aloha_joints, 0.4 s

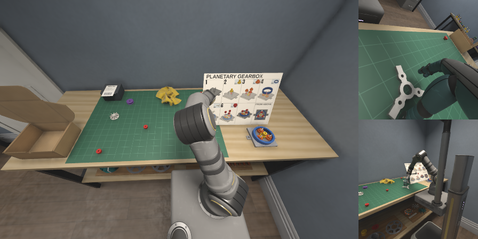R joints -52 35 -61 111 62 85 -144, 391 103 41, 0 0 -100, -32 95 0, 81, tips 13 -13 102, 20 91 104, 5 95 103. Torso joints 451. Base. Camera 14 156 616, 61 -2 -79, -4 -100 0
[-0.914, 0.611, -1.072, 1.939, 1.087, 1.490, -2.515, 1.00, 0.013, -0.013, 0.102, 0.020, 0.091, 0.104, 0.005, 0.095, 0.103, 0.451, 0.000, 0.000, 0.000]

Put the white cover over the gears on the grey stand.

[-0.907, 0.620, -1.064, 1.943, 1.094, 1.484, -2.525, 1.00, 0.013, -0.007, 0.104, 0.020, 0.086, 0.105, 0.005, 0.087, 0.106, 0.451, 0.000, 0.000, 0.000]
